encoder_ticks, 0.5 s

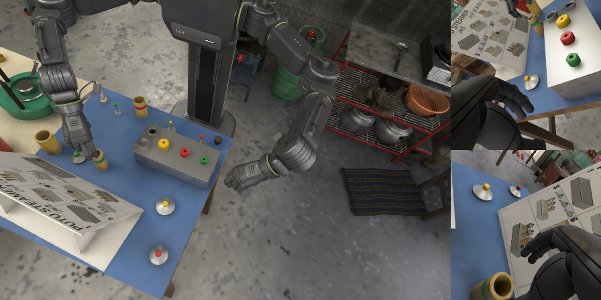R joints 90 36 -92 78 89 -51 2, 641 -124 127, 0 0 -100, 77 64 0, 54, tips 13 6 104, 20 73 106, 5 73 105, -9 34 55, -18 33 50. L joints 92 52 -90 63 121 -71 -60, 604 320 152, 0 0 -100, -42 91 0, 32, tips 13 -17 105, 20 -62 105, 5 -62 105, -8 -34 56, -18 -33 50. Torso joints 636. Base. Camera 929 285 805, -53 -5 -84, -30 94 14
3073,2460,999,2936,3058,1471,2076,54,13,6,104,20,73,106,5,73,105,-9,34,55,-18,33,50,3090,2645,1027,2764,3427,1238,1368,32,13,-17,105,20,-62,105,5,-62,105,-8,-34,56,-18,-33,50,636,0,0,2048

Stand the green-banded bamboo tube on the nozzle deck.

3041,2454,963,2928,3043,1530,2079,46,13,14,105,20,70,106,5,68,105,-9,34,54,-18,33,49,3101,2643,1010,2761,3438,1242,1364,32,13,-17,105,20,-62,105,5,-62,105,-8,-34,56,-18,-33,50,636,0,0,2048
